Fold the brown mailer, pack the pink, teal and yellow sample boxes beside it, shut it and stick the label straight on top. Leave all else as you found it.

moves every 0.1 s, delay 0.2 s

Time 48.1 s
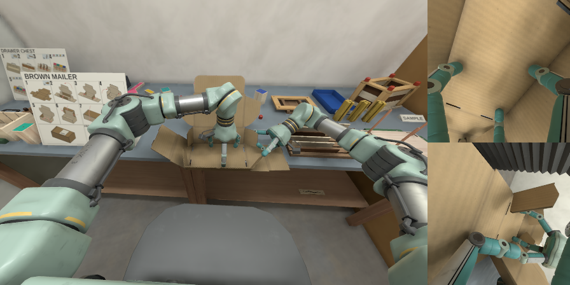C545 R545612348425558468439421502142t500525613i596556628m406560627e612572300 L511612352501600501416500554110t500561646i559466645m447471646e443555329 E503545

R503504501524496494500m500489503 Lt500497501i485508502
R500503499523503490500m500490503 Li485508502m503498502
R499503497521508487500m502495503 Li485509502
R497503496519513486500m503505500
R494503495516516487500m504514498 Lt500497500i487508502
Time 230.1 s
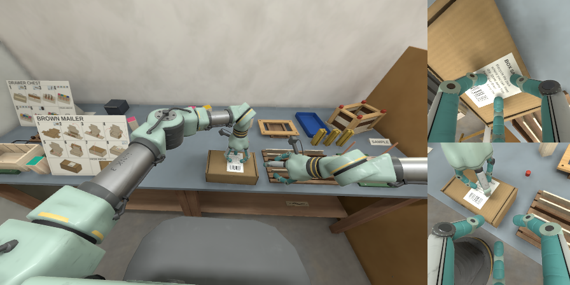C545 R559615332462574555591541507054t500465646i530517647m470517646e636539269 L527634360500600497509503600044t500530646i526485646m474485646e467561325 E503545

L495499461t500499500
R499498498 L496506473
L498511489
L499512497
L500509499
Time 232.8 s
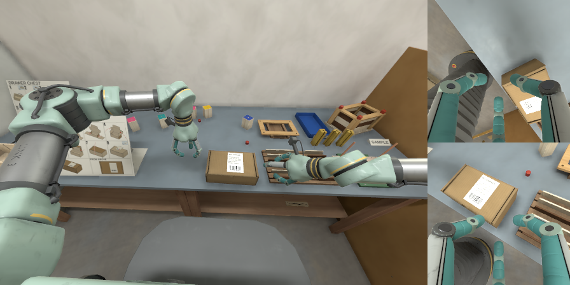C545 R559615332462574555591541507054t500465646i530517647m470517646e637540270 L472611349500600497509503600044t500530646i526485646m474485646e409545320 E503545

hold
hold
hold
hold
hold
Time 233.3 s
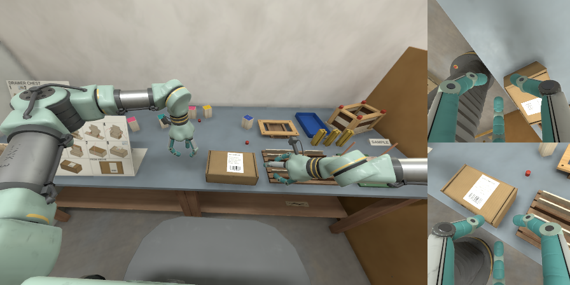C545 R559615332462574555591541507054t500465646i530517647m470517646e636540269 L471610349500600497509503600044t500530646i526485646m474485646e409545320 E503545

hold
hold
hold
hold
hold
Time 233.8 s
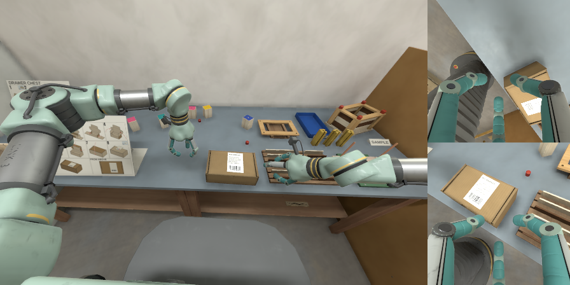C545 R559615332462574555591541507054t500465646i530517647m470517646e637540269 L472610349500600497509503600044t500530646i526485646m474485646e409545320 E503545

hold
hold
hold
hold
hold
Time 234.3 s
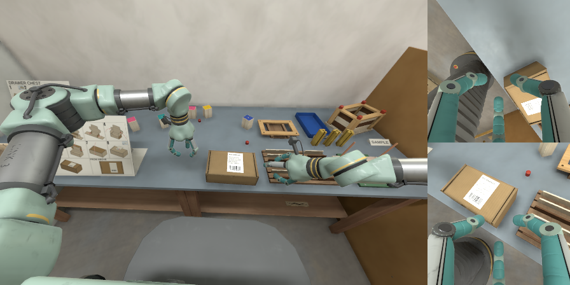C545 R559615332462574555591541507054t500465646i530517647m470517646e637540269 L472610349500600497509503600044t500530646i526485646m474485646e409545320 E503545

done
